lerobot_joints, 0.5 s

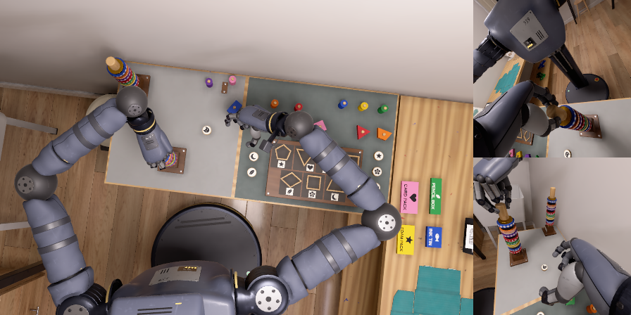R joints 96 67 -96 106 123 -52 -1, 485 -195 254, -31 39 -87, 78 62 0, 45, tips 14 5 121, 15 89 123, 7 43 74, -10 40 66, -21 39 59. L joints 96 18 -83 78 131 -107 -96, 448 38 300, 0 0 -100, 97 24 0, 20, tips 15 -30 124, 24 -64 125, 6 -65 125, -10 -43 56, -22 -42 51. Torso joints 727. Base. Camera 333 -174 1458, 7 -1 -100, -9 -100 0
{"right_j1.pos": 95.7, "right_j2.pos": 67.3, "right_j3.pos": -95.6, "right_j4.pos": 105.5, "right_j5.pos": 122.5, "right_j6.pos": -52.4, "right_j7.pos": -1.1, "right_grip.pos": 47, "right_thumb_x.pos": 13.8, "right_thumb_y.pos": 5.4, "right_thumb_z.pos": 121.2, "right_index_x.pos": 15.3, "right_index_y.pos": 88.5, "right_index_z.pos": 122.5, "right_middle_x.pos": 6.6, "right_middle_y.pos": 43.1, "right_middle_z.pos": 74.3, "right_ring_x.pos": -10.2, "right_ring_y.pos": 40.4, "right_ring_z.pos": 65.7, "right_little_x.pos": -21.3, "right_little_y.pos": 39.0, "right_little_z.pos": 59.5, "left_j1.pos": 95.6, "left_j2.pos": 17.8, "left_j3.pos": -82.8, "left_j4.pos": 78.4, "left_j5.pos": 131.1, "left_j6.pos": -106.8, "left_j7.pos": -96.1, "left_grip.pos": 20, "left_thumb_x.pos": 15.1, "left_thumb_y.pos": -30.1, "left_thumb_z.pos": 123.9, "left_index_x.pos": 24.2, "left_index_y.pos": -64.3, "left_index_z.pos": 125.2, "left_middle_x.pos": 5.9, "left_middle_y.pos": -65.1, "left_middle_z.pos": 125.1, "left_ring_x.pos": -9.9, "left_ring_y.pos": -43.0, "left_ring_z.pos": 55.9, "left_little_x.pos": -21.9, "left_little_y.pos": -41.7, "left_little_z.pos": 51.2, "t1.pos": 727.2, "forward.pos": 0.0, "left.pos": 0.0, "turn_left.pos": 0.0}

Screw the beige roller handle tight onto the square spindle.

{"right_j1.pos": 95.8, "right_j2.pos": 67.2, "right_j3.pos": -95.6, "right_j4.pos": 105.6, "right_j5.pos": 122.4, "right_j6.pos": -52.4, "right_j7.pos": -1.0, "right_grip.pos": 47, "right_thumb_x.pos": 13.7, "right_thumb_y.pos": 5.3, "right_thumb_z.pos": 121.2, "right_index_x.pos": 15.3, "right_index_y.pos": 88.5, "right_index_z.pos": 122.5, "right_middle_x.pos": 6.6, "right_middle_y.pos": 43.1, "right_middle_z.pos": 74.4, "right_ring_x.pos": -10.3, "right_ring_y.pos": 40.5, "right_ring_z.pos": 65.7, "right_little_x.pos": -21.0, "right_little_y.pos": 38.9, "right_little_z.pos": 59.5, "left_j1.pos": 96.2, "left_j2.pos": 21.7, "left_j3.pos": -83.5, "left_j4.pos": 81.8, "left_j5.pos": 132.3, "left_j6.pos": -99.4, "left_j7.pos": -86.5, "left_grip.pos": 25, "left_thumb_x.pos": 15.6, "left_thumb_y.pos": -27.0, "left_thumb_z.pos": 124.4, "left_index_x.pos": 24.7, "left_index_y.pos": -66.5, "left_index_z.pos": 125.3, "left_middle_x.pos": 6.0, "left_middle_y.pos": -67.3, "left_middle_z.pos": 125.3, "left_ring_x.pos": -10.0, "left_ring_y.pos": -43.2, "left_ring_z.pos": 55.7, "left_little_x.pos": -21.4, "left_little_y.pos": -41.4, "left_little_z.pos": 51.2, "t1.pos": 727.1, "forward.pos": 0.0, "left.pos": 0.0, "turn_left.pos": 0.0}
